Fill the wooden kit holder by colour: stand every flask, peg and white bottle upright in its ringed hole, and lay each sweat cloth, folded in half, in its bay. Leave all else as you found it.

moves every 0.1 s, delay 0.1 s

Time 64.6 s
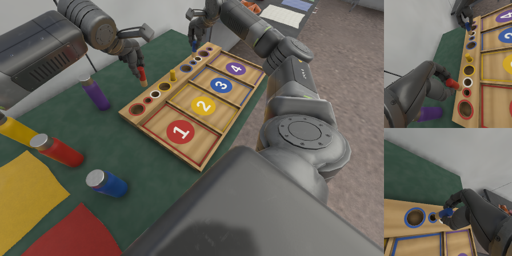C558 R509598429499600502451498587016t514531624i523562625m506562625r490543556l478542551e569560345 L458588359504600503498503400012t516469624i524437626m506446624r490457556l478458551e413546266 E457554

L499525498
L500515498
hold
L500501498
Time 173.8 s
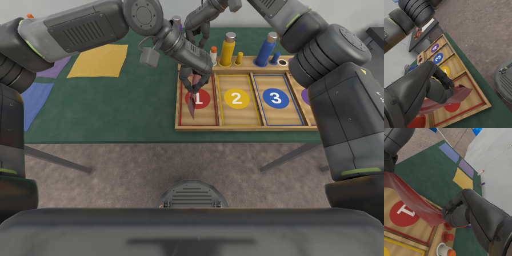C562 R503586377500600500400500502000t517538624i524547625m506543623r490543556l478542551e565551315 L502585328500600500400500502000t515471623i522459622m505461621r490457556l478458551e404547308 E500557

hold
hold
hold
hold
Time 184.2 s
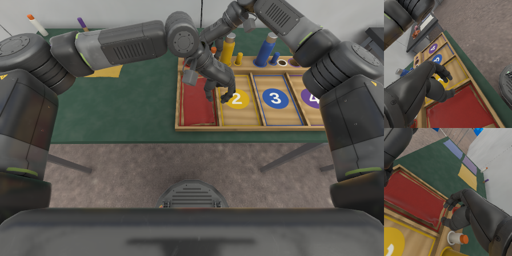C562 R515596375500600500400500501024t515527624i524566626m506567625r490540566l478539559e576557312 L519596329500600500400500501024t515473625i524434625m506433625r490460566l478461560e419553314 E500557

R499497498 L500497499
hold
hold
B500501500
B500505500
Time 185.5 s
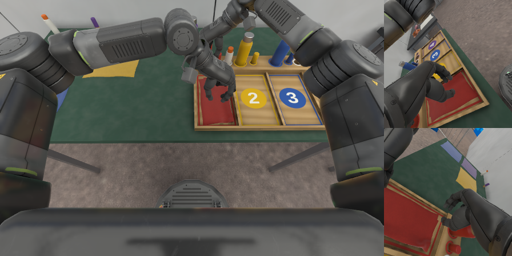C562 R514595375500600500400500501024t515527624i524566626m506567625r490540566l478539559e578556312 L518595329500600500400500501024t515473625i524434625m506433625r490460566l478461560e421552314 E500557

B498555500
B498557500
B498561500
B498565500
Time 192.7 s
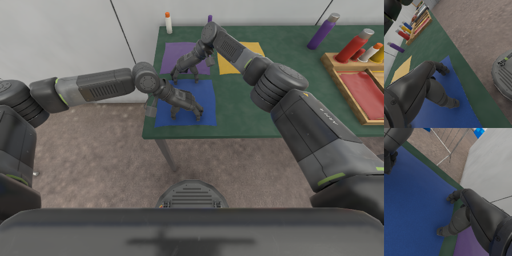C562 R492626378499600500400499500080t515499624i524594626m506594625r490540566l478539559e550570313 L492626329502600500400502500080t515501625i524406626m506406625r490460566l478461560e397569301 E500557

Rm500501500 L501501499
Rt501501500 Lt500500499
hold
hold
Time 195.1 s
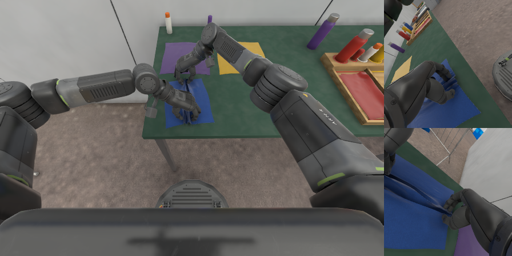C562 R491626379498600500400498500014t516534623i523563625m506563624r490541559l479541553e550570313 L492626329503600500400503499037t515476623i524423625m506425625r490460564l478461557e397570301 E500557

R502502498t499497501r500499503 Lt500517500i500501500l500500502
Rr500499503l500499502 Lt500514500i500505500l501500501
Rl501500502
Rt500496501r500500502 Lt500509501
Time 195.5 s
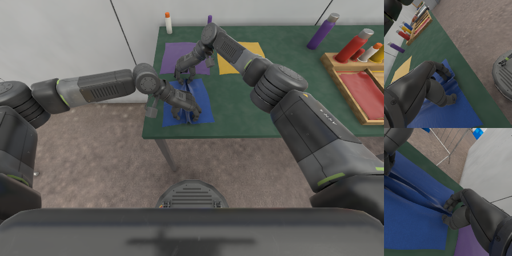C562 R491626378498600500400498500014t515534623i523563625m506563624r490540563l478539557e550570313 L492626329502600500400502500049t515487623i524422625m506424625r490460566l479461559e397569301 E500557

Lt500507501
Rm500500501l500500501
Lt500506501
Rt500495502i500501501m500502501 Lt501512500i500494500m500493500
Rt499484503i501512502m500513502r500500501 L498502499t501519499i500488500m500487500
R502501499t499469503i501528502m500528502r500500502l500500501 Lt501527497i500484500m500483500
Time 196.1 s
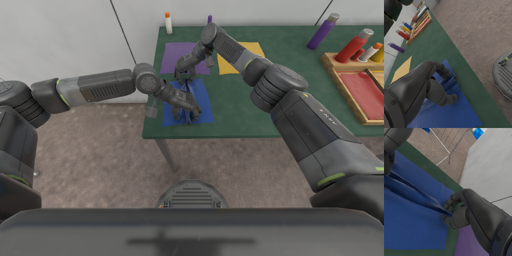C562 R491626379498600501400498500015t516533623i523563625m506563625r490541564l479540558e550570313 L493626329502600500400502499052t515488624i524420625m506420625r490460566l479461559e397569301 E500557

Rt500461501i500536500m500535500 Lt501532494i499486500m500482500
Rt500462498i499530498m500530498 L499501499t501525494i499488500
Rt501466495i499513498m500515498 Lm500491500
Rt501475493m500504499 Lt499493503i500496500m500493500
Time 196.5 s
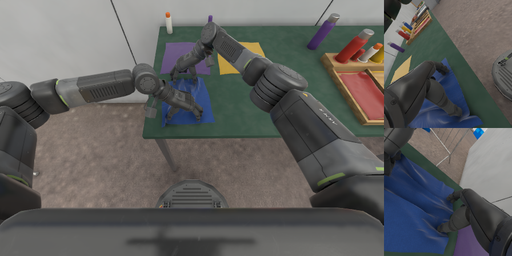C562 R491626379498600500400498500085t515500626i524601626m506600626r490541566l478540559e550570313 L492627329502600500400502499096t516521619i523402625m506403625r490460566l479461559e397569301 E500557

R504501499500500500500t501483494 Lt499486505m500494500
Rt500501500m500497500 Lt499486505m500495500
Rt499521506i500495502m500492501r500500498l501500499 Lm500496500
R501500498t500535507i500488502m500486501r500500497l501500497 Lt500493502m500499500
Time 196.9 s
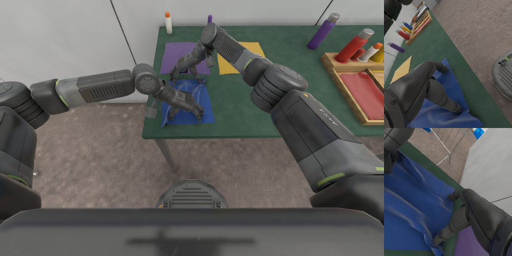C562 R492626378498600500400498499096t516484621i523601626m507602625r490541566l478540559e550570313 L492627329502600500400502499096t515512623i523400625m506397625r490460566l479461559e396569301 E500557

Rt500537505i499485503m499483501 Lt500493502m500502500
Rt501526502i499490501m500489500r500500497 Lt500492502m500503500
Rt501514500i500497500m500497500r500500497l500500498 L501500500500500500500t500492502
Rt501504499i500502499m500503500l500500498 L501500500
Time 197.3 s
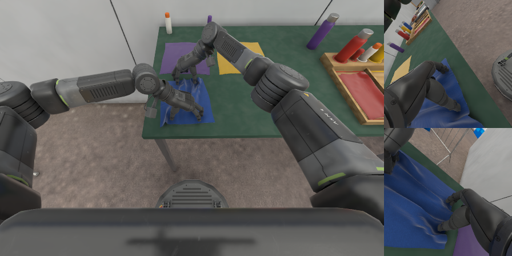C562 R492626379499600501400499500064t515508627i523588628m506587626r490541562l479540556e550570314 L492627329502600500400502499095t515509624i523400625m506399625r490460566l479461559e396569301 E500557

Rt500500499i501504499m500505500r500500497l500501498 Lt500493502
Rt500498499i501505499l500501498 L501500499500500500500
Rt500498499i501505499m500503500r500501497l500501498 Lt500493501
Rt500497499m500503500r500501499
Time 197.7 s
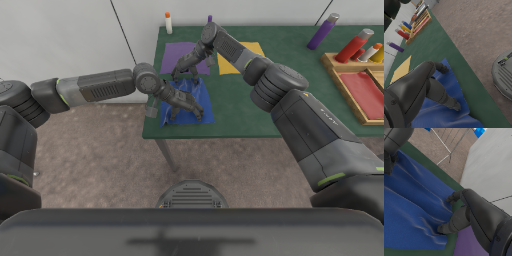C562 R492626379499600500400499500072t515504626i524592627m506591626r490541559l479541553e550570313 L492626329501600500400501499093t515507625i523400625m506399625r490460566l479461559e397569301 E500557

R500502499500500500500i500502499r500501500l500500501
Rr500500502 Lt501494501
Ri500500499r500500503l501499503
Rm500502500r500499503
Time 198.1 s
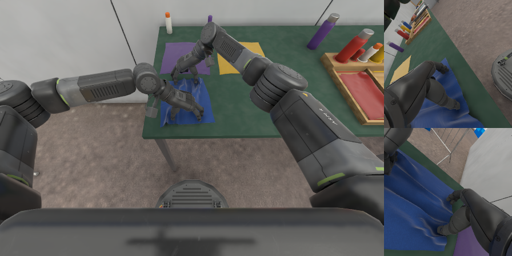C562 R492626379499600500400499500074t515503625i524594626m506590625r490541559l478541554e550570313 L492626329501600500400501499091t515505624i523400625m506399625r490460566l479461559e397569301 E500557

Ri500499500r500500503l500499503
Lt501496501
R501501498r500500502l500500502
hold
hold
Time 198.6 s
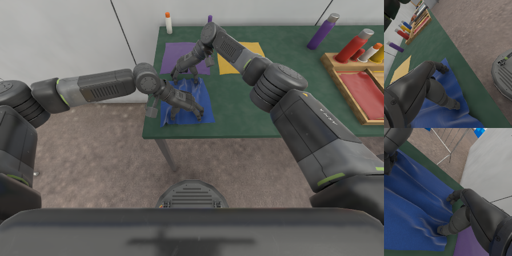C562 R492626379499600500400499500074t515503625i524593626m506590625r490541563l478539557e550570313 L492626329501600500400501499091t515506624i523400625m506399625r490460566l479461559e397569301 E500557

R502500499500500503500 L500499499500500497500t501497501
R502499499500500506500r500500501 L499498499500500494500
R503499499500500507500 L499497499500500493500
R503499499500500506500t500491499i500506500m500507500r500500502l500500501 L499498499500500494500
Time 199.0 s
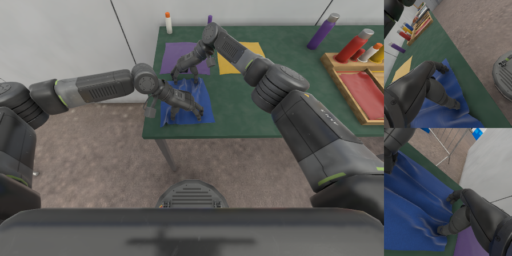C562 R492626378496600501400496500075t515503625i524593626m506592625r490541564l479540558e552570313 L492626329505600500400505499091t515505625i523400625m506399625r490460566l479461559e396570300 E500557

R503500499500500504500t501488499i500507500m500508500 L500499500500500496500
R503501499t501486498l500500501 L500500499t501498500
R505501499t501487498e502498500 L500500499e497498500
R506501499l500499501e503498501 L500500499t500499500
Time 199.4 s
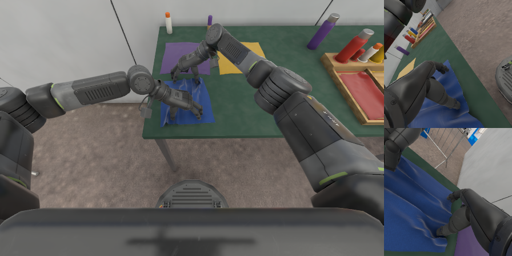C562 R492625378490600501400490500089t515496625i524600626m506599625r490541566l479540559e554572313 L492625329510599500401510499091t515505625i524400625m506399625r490460566l479461559e394571298 E500557

R508501499500500501500t501492498 L499500499t501500500
R508500499 L498500499
R509500499t501496499 L497500499t501501500
R509500499t501498499 L497500499
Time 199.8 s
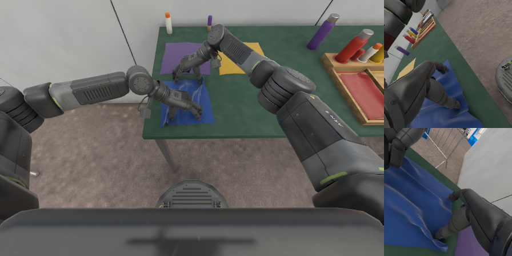C562 R494625378490599500401490499096t515489624i524600626m506600625r490541566l478539560e556571313 L491625329510599500401510500089t515504625i523400625m506399625r490460566l479461559e393570298 E500557

R509500499t500499500 L497500499t500503500
R509500499t500499500 L496500499t500505499
R509501499t500499500 L496501499
R508501499 L497500499t500506499
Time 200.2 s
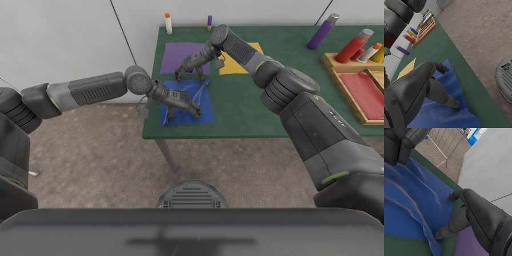C562 R497625378490599500401490499094t515491624i524600626m506600625r490541566l478539560e559572313 L489625329510599500401510499089t515504625i523400625m506399625r490460566l479461559e392570297 E500557

R508501499t500498499 L498500499
R507501499 L498500499t500506498
R506501499
Rt500494499 L499500499t501505499
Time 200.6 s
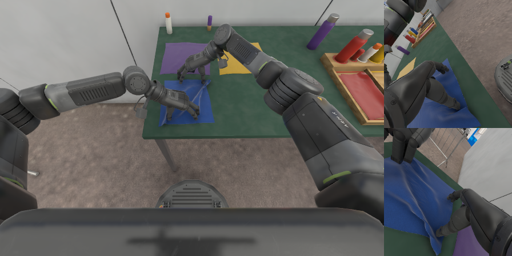C562 R499625378490599500401490499089t515496625i524600626m506600625r490541566l478539560e560572312 L489625329510599500401510499091t515506625i523400625m506399625r490460566l479461559e391570297 E500557

R503500499500500499500t500493499 L500499499500500501500
R502498499500500498500 L500497500500500502500
R501495500500500497500 L502494500500500503500
R500492499500500497500 L502492499500500504500t500498500
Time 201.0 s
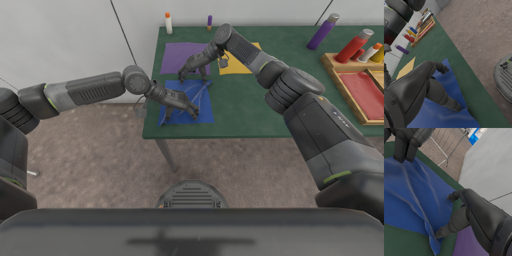C562 R500625378492600500400492499094t515491624i524600626m506600625r490541566l478539560e561572312 L488625329509600500400509499096t515510624i524400625m506399625r490460566l479461559e391570297 E500557

R500491499500500496500t500503501 L502492498500500504500t500497501
R500492498500500496500 L502493499500500503500t499497501
Rt500504501 L501495499500500502500
R500497499
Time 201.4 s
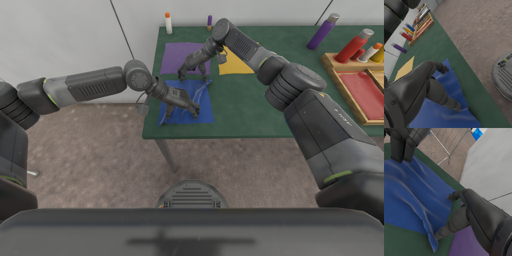C562 R500623378497600500400497499094t515491624i524600626m506600625r490541566l478539560e560569313 L488623329504600500400504499094t515508624i524400625m506399625r490460566l479461559e393567299 E500557

Lt500499500
R500498499
hold
hold
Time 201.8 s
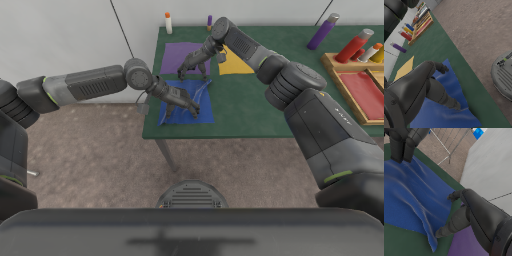C562 R500622378498600500400498499092t515494625i524600626m506600625r490541566l478539560e560569313 L488622329503600500400503499092t515506625i524400625m506399625r490460566l479461559e393567299 E500557

R500499499
hold
R500499498
R500499498
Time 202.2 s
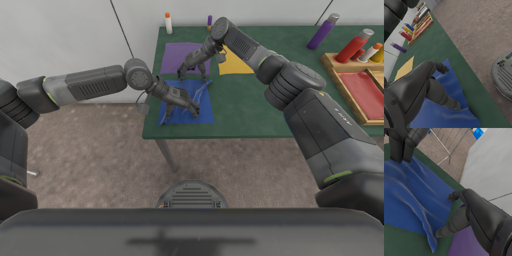C562 R500622378498600500400498499092t515494625i524600626m506600625r490541566l478539560e559569313 L488622329503600500400503499092t515507624i524400625m506399625r490460566l479461559e393567299 E500557

hold
hold
Rt500505500i500495500m500494500 Lt500495500i500506500m500506500
R500499499500501500500t500511500i500490500m500489500 Lt500489500i500512500m500512500
R499499498t500511500i500490500m500488500 L502500500500502500500t500489500i500512500m500512500
